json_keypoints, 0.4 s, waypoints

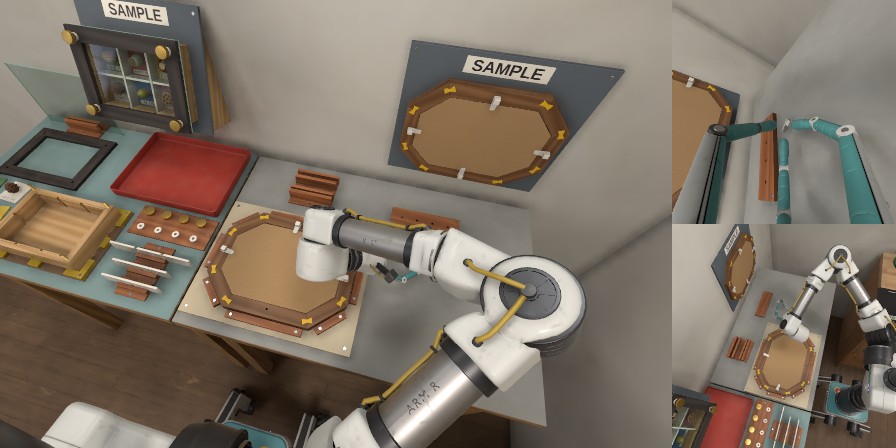R 601 -349 894, 51 -74 -45, -22 40 -89, 27, tips 0 -19 199, 17 10 199, -17 10 200. Base. Camera 186 -238 1583, 53 13 -84, 25 -97 1
{"arm": {"points": [540.5, -260.9, 947.7, 606.4, -358.4, 914.6, 596.4, -340.0, 873.1], "thumb": [0.0, -19.5, 199.1], "index": [17.4, 10.2, 199.4], "middle": [-16.8, 9.6, 199.7]}, "base": [0.0, 0.0, 0.000]}

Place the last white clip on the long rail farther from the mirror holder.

{"arm": {"points": [555.3, -300.4, 917.6, 630.9, -391.8, 888.0, 618.5, -376.5, 845.6], "thumb": [0.0, -19.0, 199.1], "index": [17.1, 10.2, 199.3], "middle": [-16.8, 9.4, 199.8]}, "base": [0.0, 0.1, 0.000]}
